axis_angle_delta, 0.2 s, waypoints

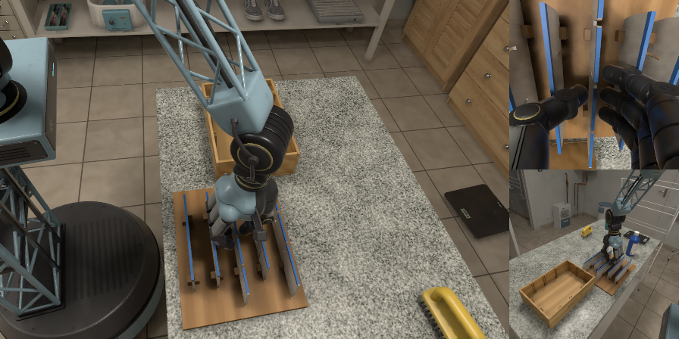R 511 -356 942, -10 2 -99, -99 11 10, 14, tips 0 -20 176, 30 18 178, 0 18 178, -30 18 178. Camera 385 -697 1610, 25 57 -79, 95 -30 8

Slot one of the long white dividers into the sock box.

position: 0.0 0.0 0.0; gripper: 0.4; thumb: 0.0 0.5 0.0; index: 0.0 -0.5 0.0; middle: 0.0 -0.5 0.0; ring: 0.0 -0.5 0.0
